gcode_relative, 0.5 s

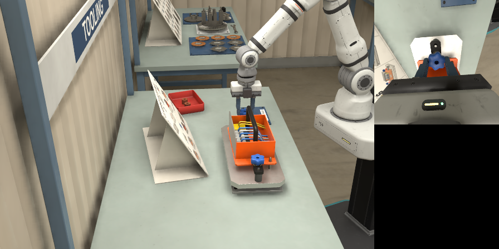R 512 -83 134, 0 0 -100, -94 35 0, 41. Camera 1286 1265 905, -32 -82 -47, -92 38 -3

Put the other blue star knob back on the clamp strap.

G91 G1 X0.0 Y0.2 Z-9.5 A0.0 B0.0 C0.0 S30.7
